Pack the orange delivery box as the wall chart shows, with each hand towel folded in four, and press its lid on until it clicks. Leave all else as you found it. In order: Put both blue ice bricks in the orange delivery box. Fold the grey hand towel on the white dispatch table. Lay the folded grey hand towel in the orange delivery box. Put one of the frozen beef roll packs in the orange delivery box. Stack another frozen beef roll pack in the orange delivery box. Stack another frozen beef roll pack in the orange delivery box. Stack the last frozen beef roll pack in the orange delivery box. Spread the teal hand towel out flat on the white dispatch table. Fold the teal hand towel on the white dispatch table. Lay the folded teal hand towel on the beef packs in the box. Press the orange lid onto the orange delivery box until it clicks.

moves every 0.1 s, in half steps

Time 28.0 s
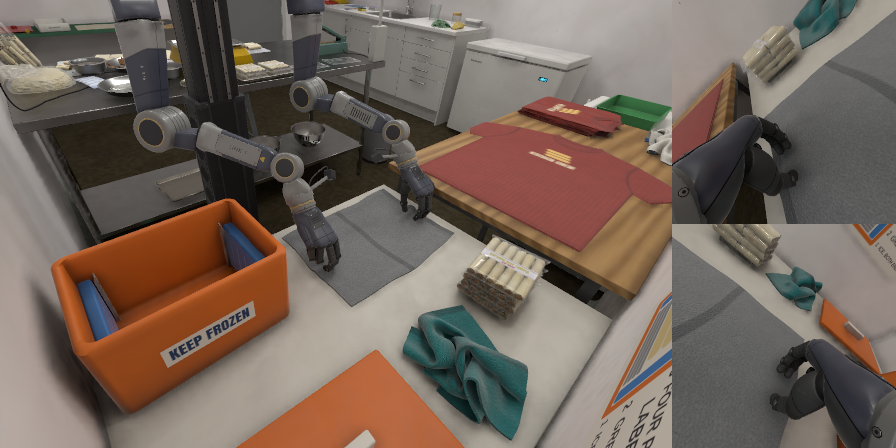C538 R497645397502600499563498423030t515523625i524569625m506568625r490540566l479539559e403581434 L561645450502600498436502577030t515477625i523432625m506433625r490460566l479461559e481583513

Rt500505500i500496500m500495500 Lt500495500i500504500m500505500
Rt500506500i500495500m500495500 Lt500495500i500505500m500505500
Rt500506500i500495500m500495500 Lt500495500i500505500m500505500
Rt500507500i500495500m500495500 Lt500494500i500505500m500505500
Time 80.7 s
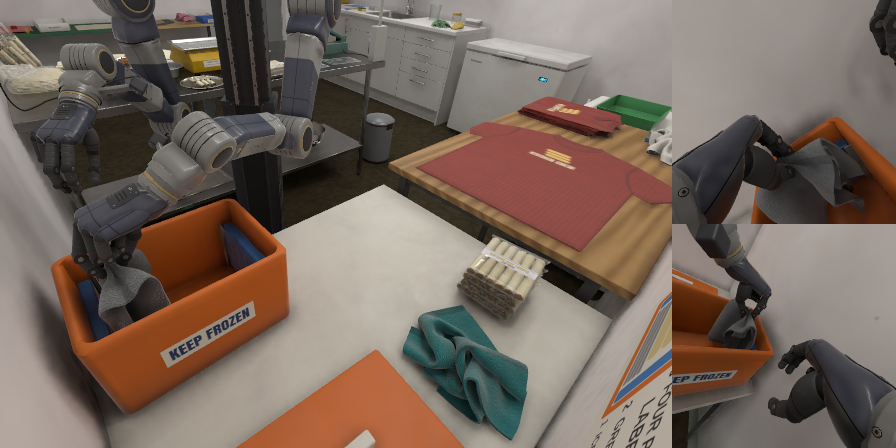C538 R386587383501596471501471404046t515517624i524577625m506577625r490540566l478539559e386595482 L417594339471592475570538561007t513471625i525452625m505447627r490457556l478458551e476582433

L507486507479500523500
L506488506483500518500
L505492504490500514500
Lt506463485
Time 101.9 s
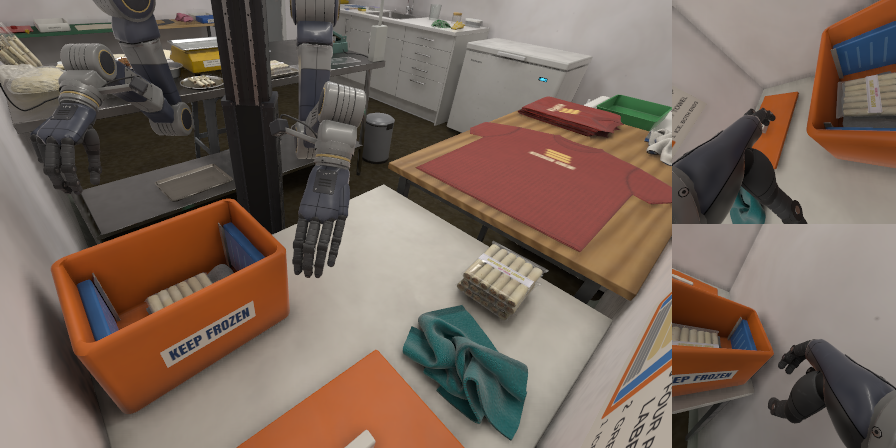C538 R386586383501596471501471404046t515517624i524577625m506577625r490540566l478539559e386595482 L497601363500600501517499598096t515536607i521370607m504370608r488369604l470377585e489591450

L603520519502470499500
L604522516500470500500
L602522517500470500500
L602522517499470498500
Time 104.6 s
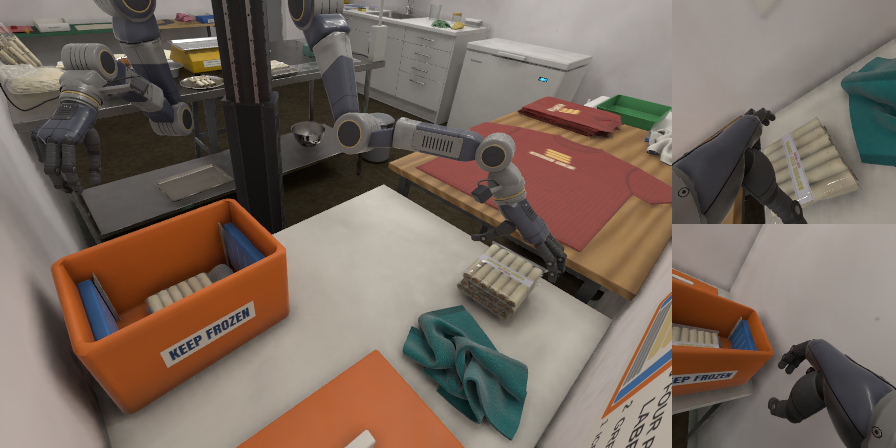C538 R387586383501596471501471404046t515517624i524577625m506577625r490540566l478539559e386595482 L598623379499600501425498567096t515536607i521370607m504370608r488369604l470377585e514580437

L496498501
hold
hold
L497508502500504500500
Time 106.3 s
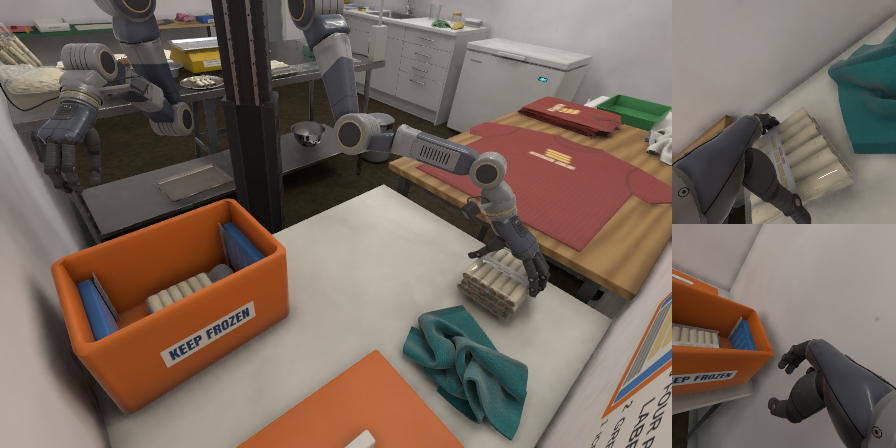C538 R387586383501596471501471404046t515517624i524577625m506577625r490540566l478539559e386595482 L597633379499600501431499572096t515525616i521382618m504382619r488382615l472391599e515581439

Lt500501500i500502500m500502500r500505504
Lt500500499i500504501m500500499r499500500l499500500
Lt500492503i500506502m500501499r500501500
Lt500486506i500509504m500505501r500503501
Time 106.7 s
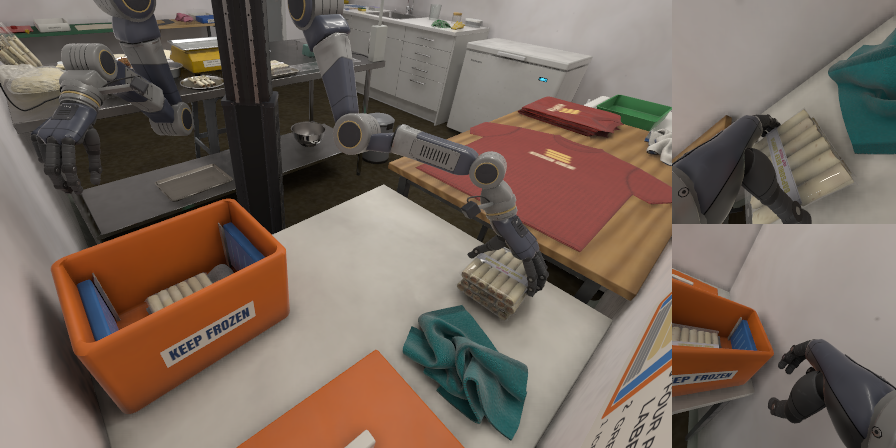C538 R387586383501596471501471404046t515517624i524577625m506577625r490540566l478539559e386595482 L597633378499600501431499572096t516525616i521386619m504385620r487385617l472395602e515581439

Lr500502500
Lt499482506i500514506m500509504l500502501
Lt499481506i500515506m500510504
Lr501500500
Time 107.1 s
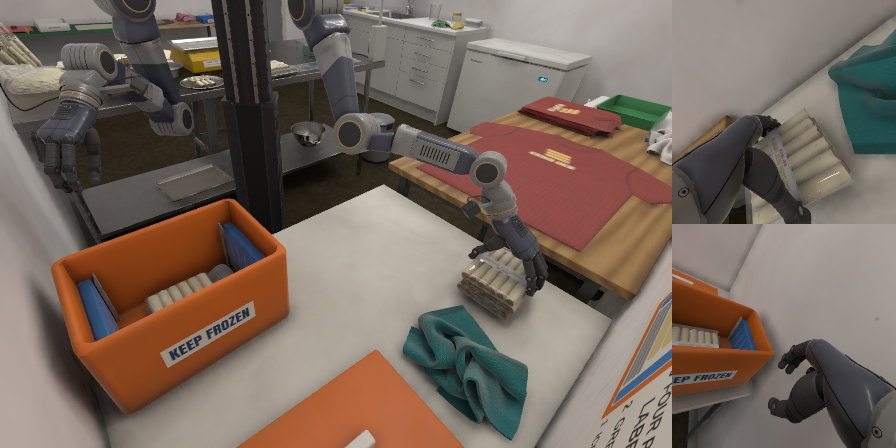C538 R386586383501596471501471404046t515517624i524577625m506577625r490540566l478539559e386595482 L597633379499600501431499572096t516523617i521386620m504387622r488385617l473397603e515581439

hold
hold
L498494501
L496486501501502502500
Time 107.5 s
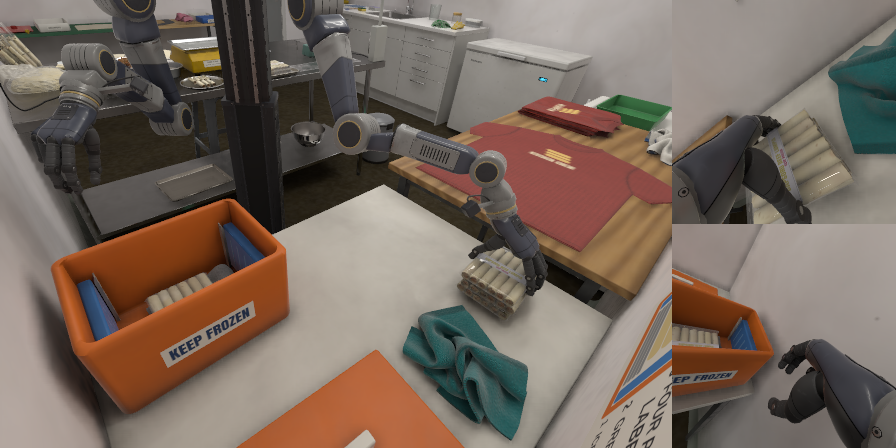C538 R386586383501596471501471404046t515517624i524577625m506577625r490540566l478539559e386595482 L596633379499600501431499572096t516523618i521386620m504387622r488385617l473398604e514581439

L484472498500506500500
L470458498500510500500
L449450495500516500500
L431448490500520500500
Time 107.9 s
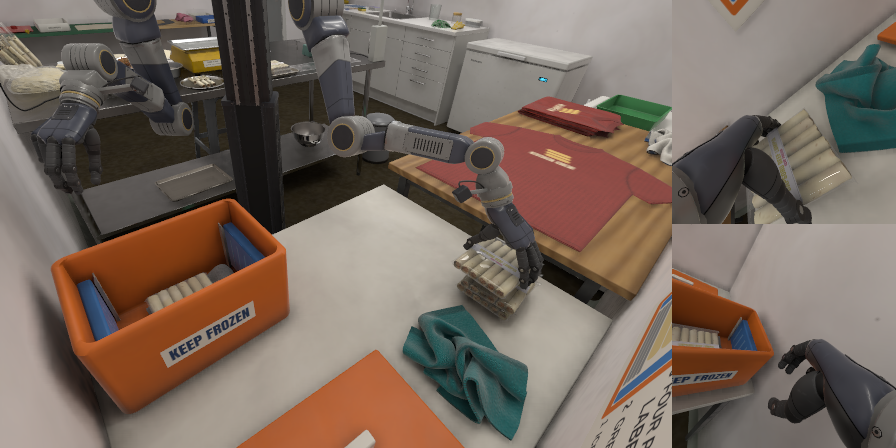C538 R387586383501596471501471404046t515517624i524577625m506577625r490540566l478539559e386595482 L588624377499600501438499579096t516523618i521386620m504387622r488385617l473399604e511583440

L413458487500524500500
L403464487500528500500t497482505i500514505r499501500l499498499
L399466487500528500500
L399466487500528500500
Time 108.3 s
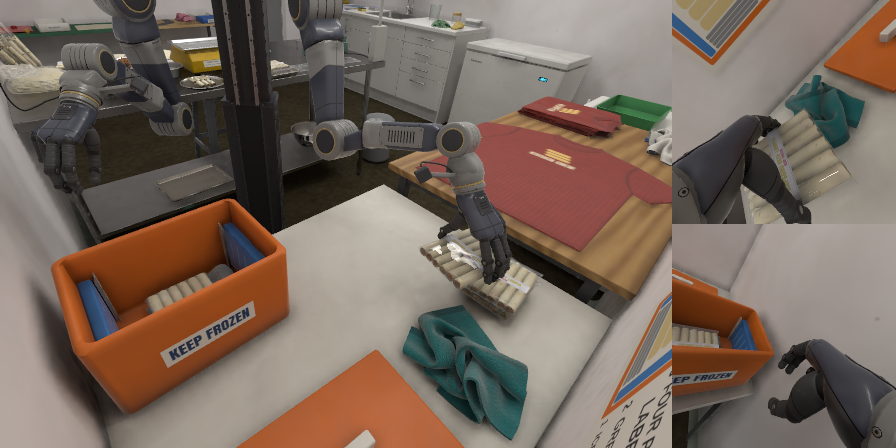C538 R386586383501596471501471404046t515517624i524577625m506577625r490540566l478539559e386595482 L568617374500600501455499589096t516522618i521386620m504386622r488384616l473397603e503587444

L398466486501530502500
L398466486499530503500l499500500
L399466484498528501500
L400466486500528500500
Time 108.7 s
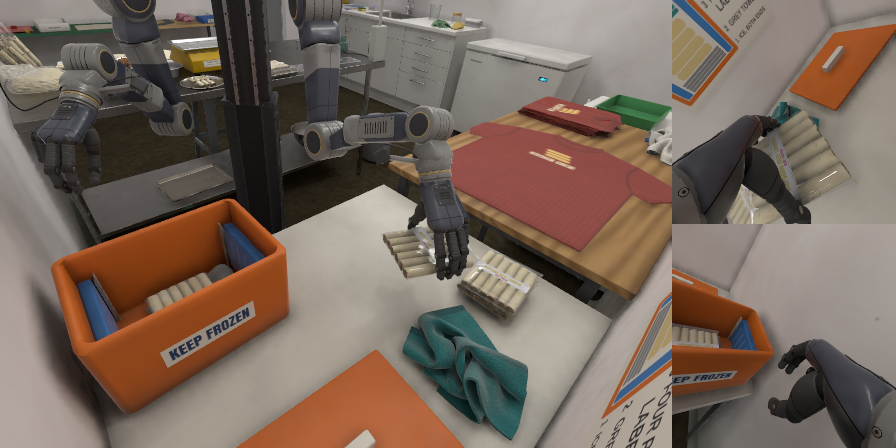C538 R386586383501596471501471404046t515517624i524577625m506577625r490540566l478539559e386595482 L545610371500600501476499597096t515522618i521386620m504386622r488384616l472398604e497590448

L398466486501530502500
L399466487501528502500
L400466486500528500500
L400466486500528500500
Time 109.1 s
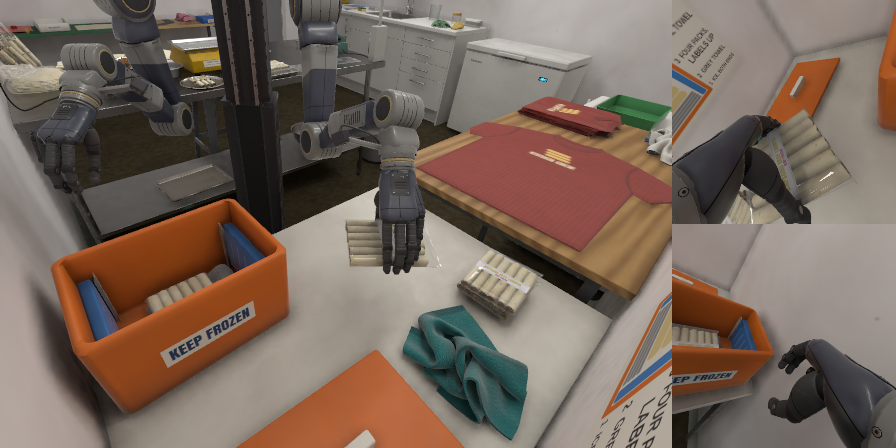C538 R386586383501596471501471404046t515517624i524577625m506577625r490540566l478539559e386595482 L523603367501600501498499600096t515522618i521386620m504386622r488384616l472398604e493591450

L400466486501528502500
L400466486499528503500e482494483
L400466486498528501500
L400466486500528500500
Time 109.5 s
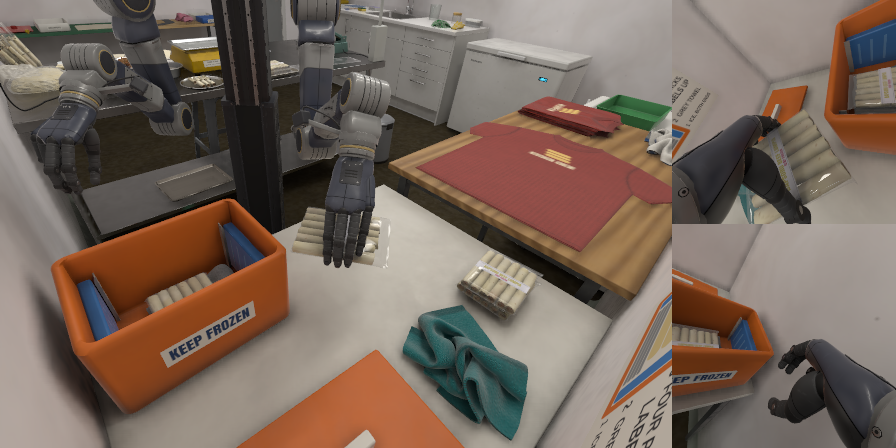C538 R386586383501596471501471404046t515517624i524577625m506577625r490540566l478539559e386595482 L501596364500600501520499598096t515522618i521386620m504386622r488384616l472398604e490590447

L400470486500530500500
L400476486500530500500
L399486487500528500500
L399492487498528501500t497483505i500513505r501501500
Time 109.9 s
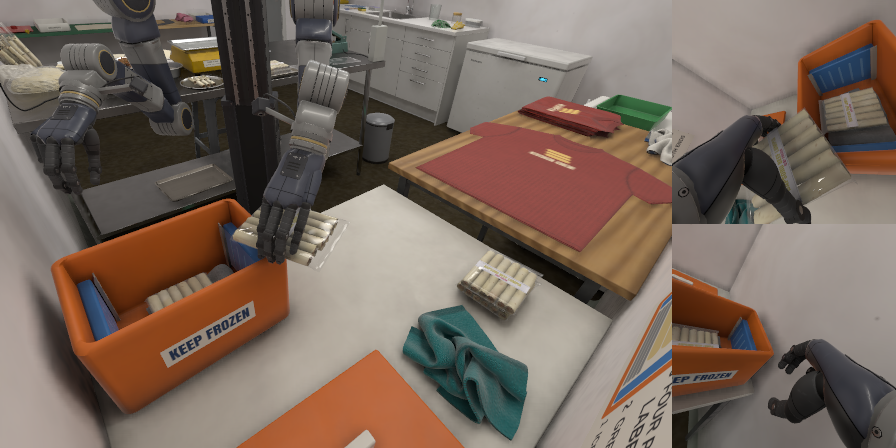C538 R386587383501596471501471404046t515517624i524577625m506577625r490540566l478539559e386595482 L479592360501600501541498591096t515522618i521386620m504386622r488384616l472398604e487588442

L399500487498528501500
L399506487500528500500
L398510486500528500500
L398510486498528501500
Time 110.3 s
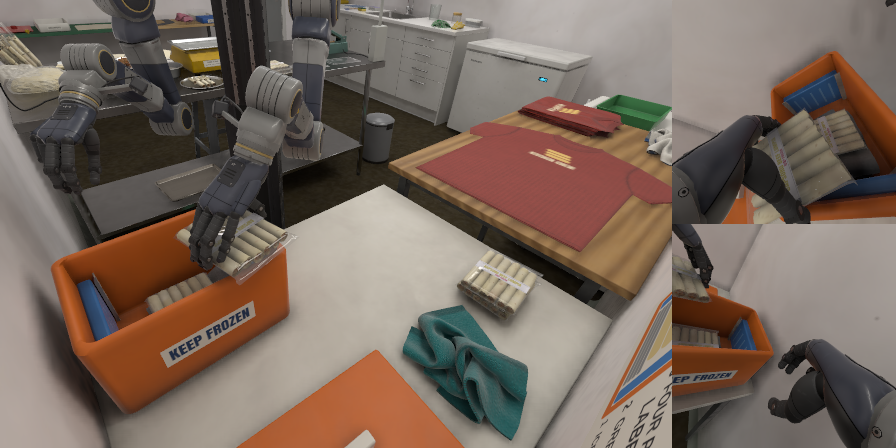C538 R386587383501596471501471404046t515517624i524577625m506577625r490540566l478539559e386595482 L456594357501600501560498580096t515522618i521385620m504386622r488384616l472398604e483586438

L401508488498526501500t498484504i499512504r499500500l501500500
L410506490498524501500t498485504m501509501
L425504491500520500500
L443502494501516502500t498484505i500513505m501510502r500501501l499501500
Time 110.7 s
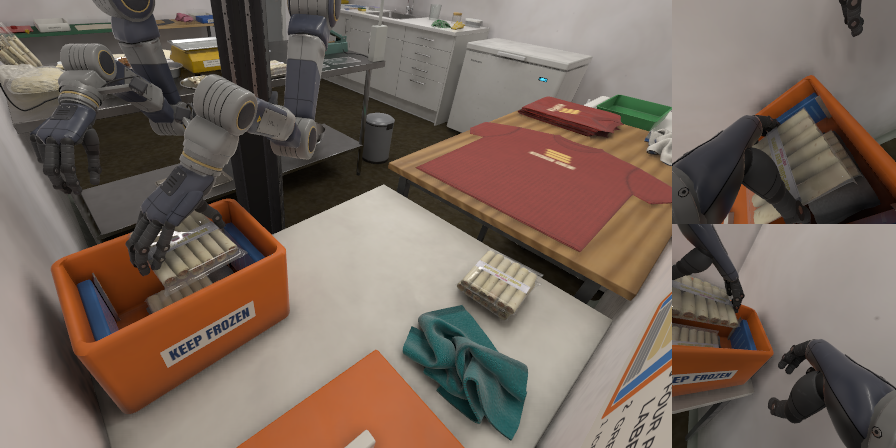C538 R386587383501596471501471404046t515517624i524577625m506577625r490540566l478539559e386595482 L437596354502600501573498569096t515522618i521385619m504386622r488384615l473398603e478582433

L465500497499510503500i500514505m500511502l499501501
L483498499498506501500r501502501l499499500
L493498500t498483505m500510502r501503501l500497498
Li499513505l500499500
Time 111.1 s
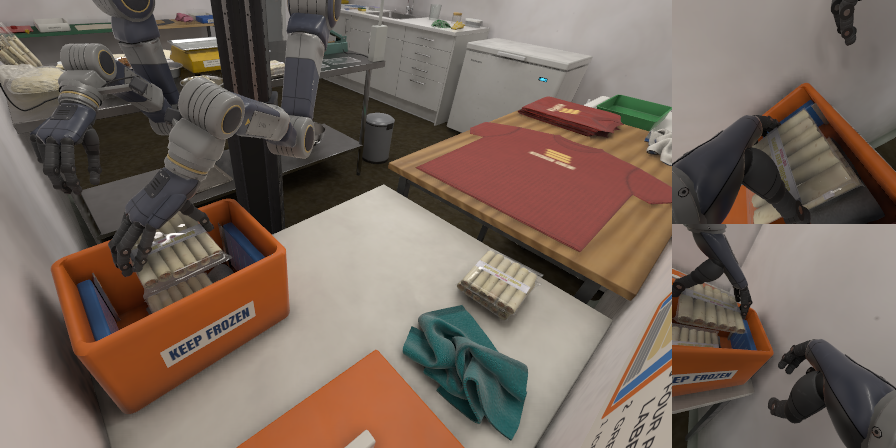C538 R386587383501596471501471404046t515517624i524577625m506577625r490540566l478539559e387595482 L433596353501600501575498566096t515522618i521386620m504386622r488384616l472398603e477581431

hold
hold
hold
Lt499482505r499502501l500498499
L505498504
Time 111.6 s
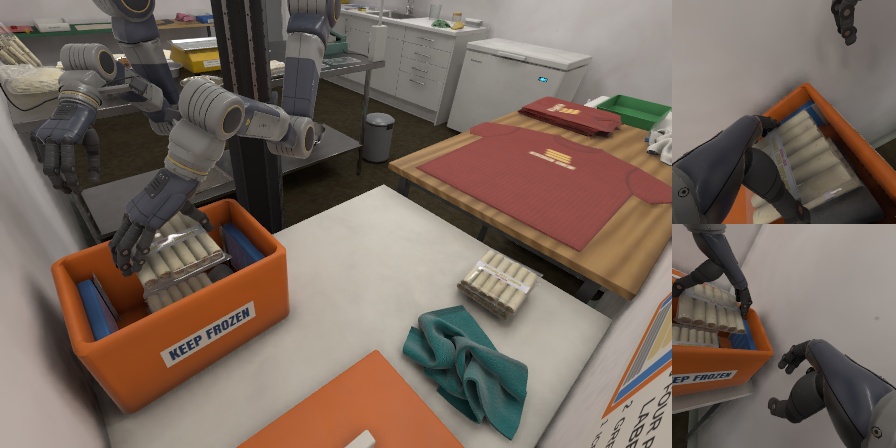C538 R386587383501596471501471404046t515517624i524577625m506577625r490540566l478539559e387595482 L434596353501600501575499566096t515522618i521385620m504386622r488384616l472396602e477581432

hold
hold
Lt499483505i500513505r500502501l500501501
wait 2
L500502500
L500510500500502500500
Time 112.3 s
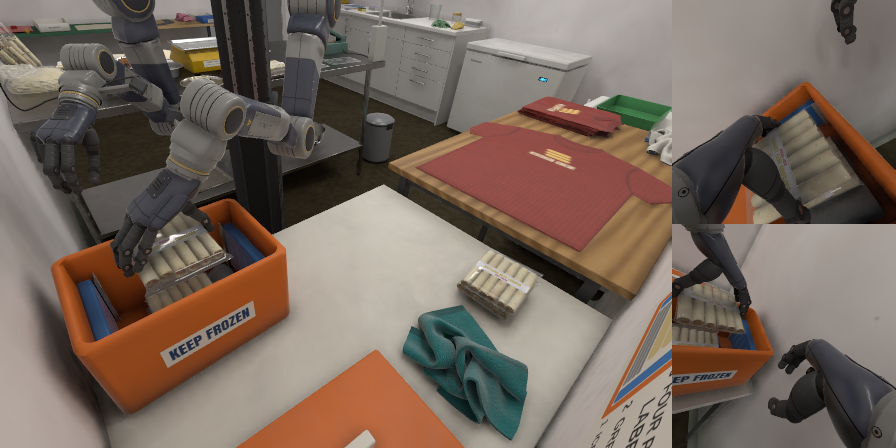C538 R386587383501596471501471404046t515517624i524577625m506577625r490540566l478539559e387595482 L434597353501600501575499566096t515522618i521385620m504386622r488384616l472396603e477581432

L499526498500504500500
L498542497500504500500
L499556498
L500566500498502501500
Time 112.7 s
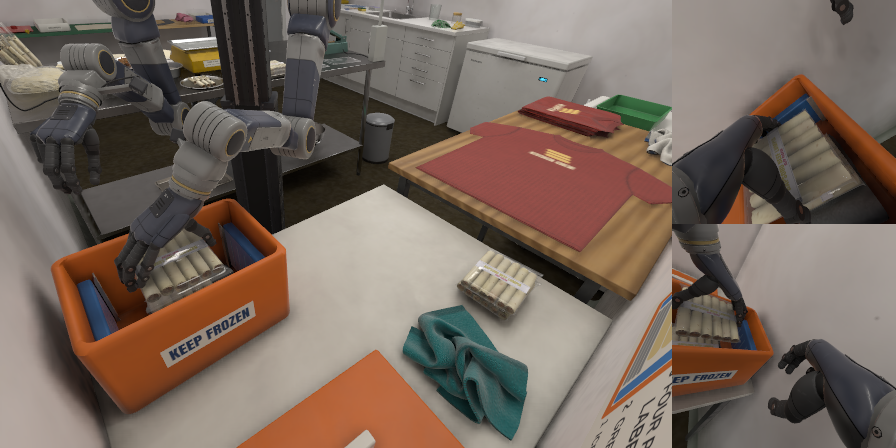C538 R386587383501596471501471404046t515517624i524577625m506577625r490540566l478539559e387595482 L433606352501600501577498564096t516522618i521386620m504386622r488384616l472395602e478583434

L501576502i499511504
L501574502
L501568502t496484505l500502501
L501562502
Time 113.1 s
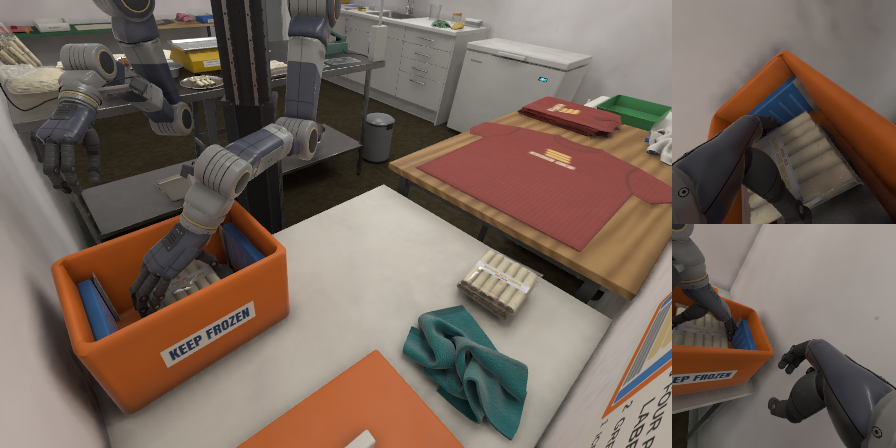C538 R386587383501596471501471404046t515517624i524577625m506577625r490540566l478539559e386595482 L433623352501600501577499563096t516522618i521386620m504386622r488384616l472395602e479585438

L502552503
L501540502
L501524502
L501514502t501486505i500507503m501507502l500501500
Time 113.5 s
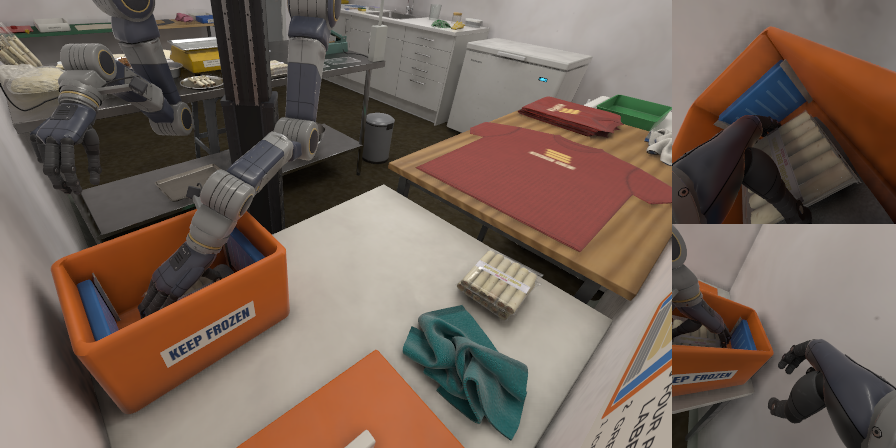C538 R386587383501596471501471404046t515517624i524577625m506577625r490540566l478539559e386595482 L433632352501600501577499563096t516523618i521386620m504386622r488385617l472396602e479586439

Lt498496502i500503501m500502501r500501500l499500500
Lt500501499i500499499m500499499r500499499l500499499
Lt499502498i500498499m500498498r500497498l500497498
Lt501503498i500497498m500497497r500496497l500496497
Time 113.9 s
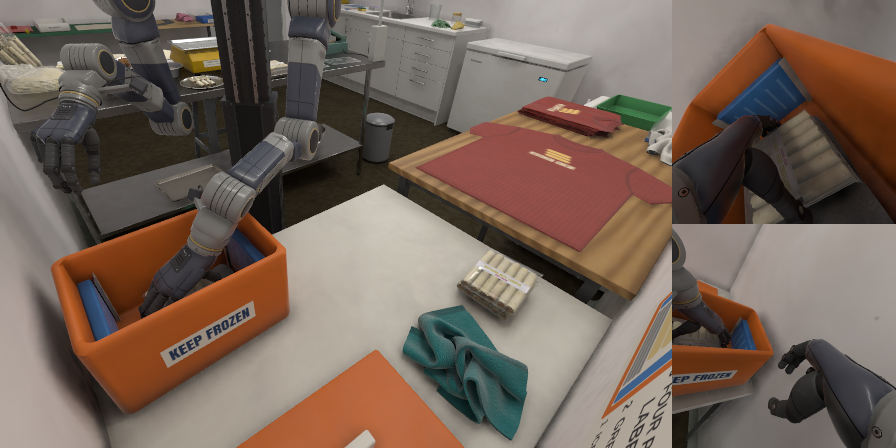C538 R386587383501596471501471404046t515517624i524577625m506577625r490540566l478539559e386595482 L433633352500600501577499563096t517525617i521384619m504385621r488384616l472395601e479586439

Lt499504497i500496497m500496497r500495497l500495497
Lt497508493i500491492m500491492r500490492l499488490
Lt497505495m500491492r500492494l499488490
Lt499503497r500496497l499490491
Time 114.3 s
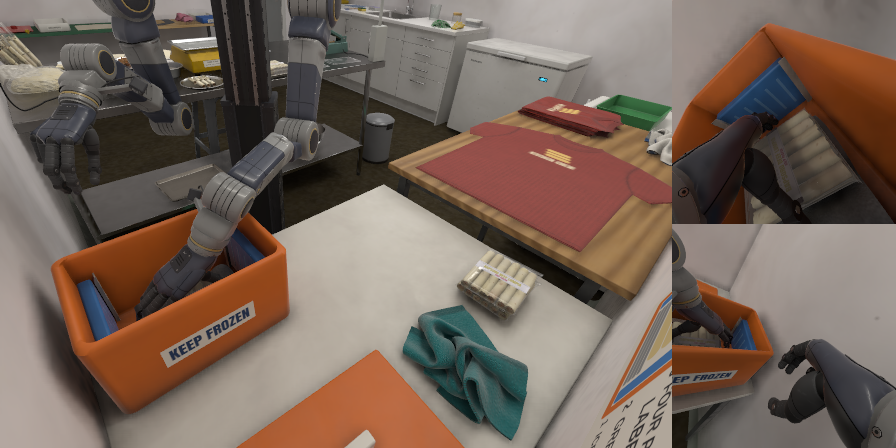C538 R386587383501596471501471404046t515517624i524577625m506577625r490540566l478539559e386595482 L433633352501600501577499563096t515532611i521376612m504377614r488374609l471384593e479586439

hold
Ll500498498
Ll500499499
Li500501500
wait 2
L501486502
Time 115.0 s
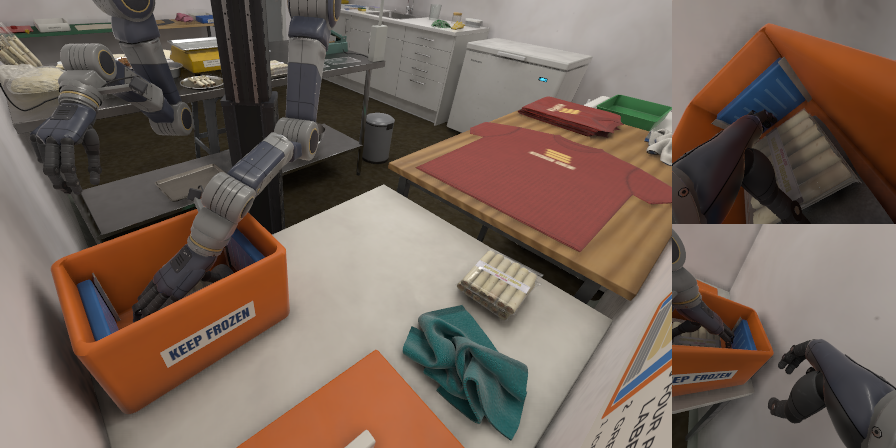C538 R386587383501596471501471404046t515517624i524577625m506577625r490540566l478539559e386595482 L433633352501600501577499563096t515533611i521375611m504374612r488374609l471378587e479586439

L501470502
L501448502
L502430503500498500500
L512416504500492500500
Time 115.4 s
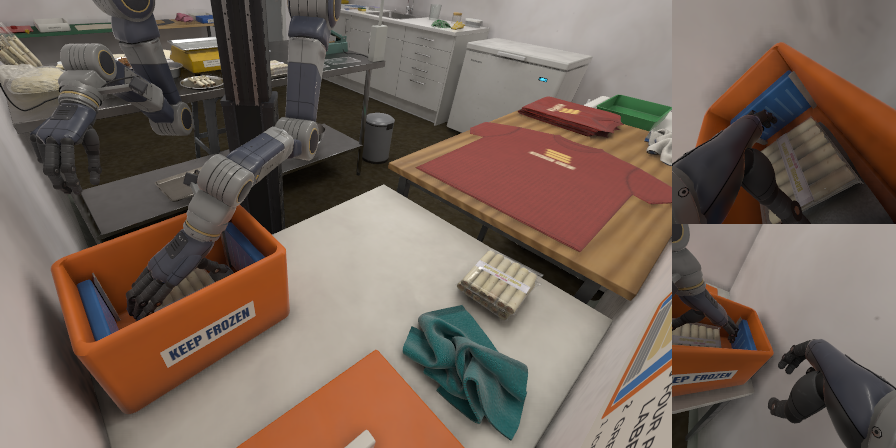C538 R386587383501596471501471404046t515517624i524577625m506577625r490540566l478539559e386595482 L434623352500600501577499564096t515533611i521375611m504374612r488374609l471378587e479586438

L526412507502488499500
L546418508502482499500
L564426511500476500500
L579438515500474500500
